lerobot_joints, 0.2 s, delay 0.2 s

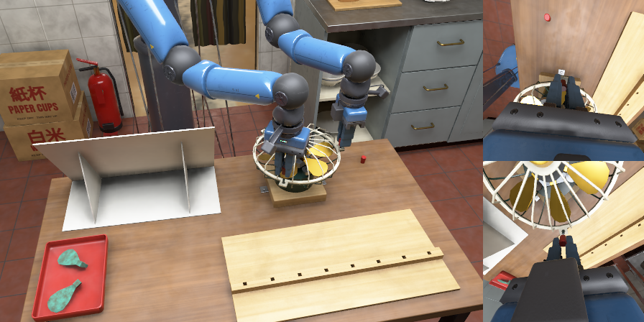R joints -15 33 72 0 -106 -107, 608 -75 180, -1 0 -100, 85 53 -1, 13. L joints -7 29 75 0 -104 -111, 599 151 154, -1 -1 -100, 89 -47 0, 13. Torso joints 835. Base. Camera 1167 -622 901, -60 45 -67, 61 80 -1
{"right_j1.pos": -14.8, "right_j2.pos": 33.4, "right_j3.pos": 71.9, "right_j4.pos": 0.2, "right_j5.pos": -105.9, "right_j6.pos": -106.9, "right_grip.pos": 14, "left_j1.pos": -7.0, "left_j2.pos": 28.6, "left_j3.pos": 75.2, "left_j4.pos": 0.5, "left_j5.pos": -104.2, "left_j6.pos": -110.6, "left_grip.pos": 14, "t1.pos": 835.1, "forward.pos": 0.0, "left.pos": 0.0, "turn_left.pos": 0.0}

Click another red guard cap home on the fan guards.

{"right_j1.pos": -14.9, "right_j2.pos": 33.0, "right_j3.pos": 70.0, "right_j4.pos": 0.0, "right_j5.pos": -103.0, "right_j6.pos": -107.5, "right_grip.pos": 0, "left_j1.pos": -6.9, "left_j2.pos": 28.7, "left_j3.pos": 74.9, "left_j4.pos": 0.5, "left_j5.pos": -104.1, "left_j6.pos": -110.7, "left_grip.pos": 0, "t1.pos": 835.1, "forward.pos": -0.1, "left.pos": -0.2, "turn_left.pos": 0.0}
